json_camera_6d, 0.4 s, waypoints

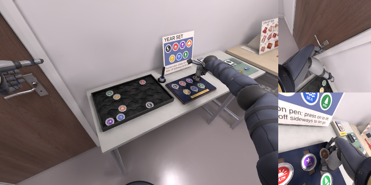R 409 -103 834, 1 70 72, 36 -67 65, 25, tips 17 19 106, 16 75 107, 7 44 63, -10 43 56, -22 42 51. L -364 -80 373, 17 -40 90, 91 -28 -30, 96, tips 15 12 123, 21 -106 124, 4 -106 125, -13 -107 122, -28 -104 102. Camera 1425, 0 -70 -72
{"right": {"position": [0.409, -0.103, 0.834], "rotation": [-0.932, -0.257, 0.256, 0.363, -0.671, 0.647], "gripper": 0.025, "thumb": [0.017, 0.019, 0.106], "index": [0.016, 0.075, 0.107], "middle": [0.007, 0.044, 0.063], "ring": [-0.010, 0.043, 0.056], "little": [-0.022, 0.042, 0.051]}, "left": {"position": [-0.364, -0.080, 0.373], "rotation": [-0.366, -0.875, -0.316, 0.915, -0.276, -0.296], "gripper": 0.096, "thumb": [0.015, 0.012, 0.123], "index": [0.021, -0.106, 0.124], "middle": [0.004, -0.106, 0.125], "ring": [-0.013, -0.107, 0.122], "little": [-0.028, -0.104, 0.102]}}

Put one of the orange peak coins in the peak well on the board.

{"right": {"position": [0.409, -0.102, 0.835], "rotation": [-0.932, -0.256, 0.256, 0.362, -0.671, 0.647], "gripper": 0.026, "thumb": [0.016, 0.018, 0.106], "index": [0.016, 0.076, 0.107], "middle": [0.007, 0.045, 0.063], "ring": [-0.010, 0.043, 0.056], "little": [-0.022, 0.042, 0.051]}, "left": {"position": [-0.364, -0.080, 0.373], "rotation": [-0.366, -0.875, -0.316, 0.914, -0.276, -0.296], "gripper": 0.096, "thumb": [0.015, 0.012, 0.123], "index": [0.021, -0.106, 0.124], "middle": [0.004, -0.106, 0.125], "ring": [-0.013, -0.107, 0.122], "little": [-0.028, -0.104, 0.102]}}
